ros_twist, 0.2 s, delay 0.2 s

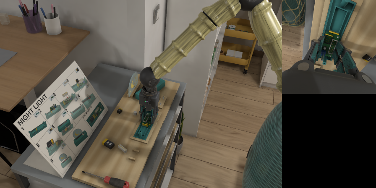R 657 29 57, 0 0 -100, 98 22 0, 38. Camera 174 845 1026, 41 -63 -66, -84 -54 0

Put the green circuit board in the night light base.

twist: {linear: {x: 0.000, y: 0.000, z: -0.019}, angular: {x: 0.00, y: 0.00, z: 0.00}}
gripper: {position: 0.001}
